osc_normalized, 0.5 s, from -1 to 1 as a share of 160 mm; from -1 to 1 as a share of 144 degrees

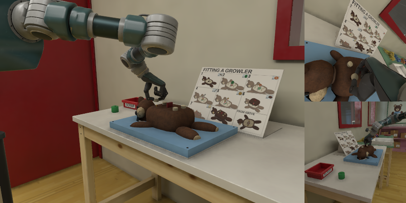R 479 -303 99, -1 -1 -100, 63 -77 0, 7, tips 18 31 106, 18 62 108, 6 44 63, -10 41 57, -21 41 52. Base. Camera -402 -799 308, 84 50 -20, 50 -86 -2

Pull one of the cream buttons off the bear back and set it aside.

[-0.110, -0.006, 0.056, 0.000, 0.000, 0.000, 1.00, -0.004, -0.024, 0.009, -0.003, 0.020, 0.009, 0.000, 0.000, 0.000, 0.001, 0.014, -0.008, -0.003, 0.006, -0.006, 0.000, 0.000, 0.000]
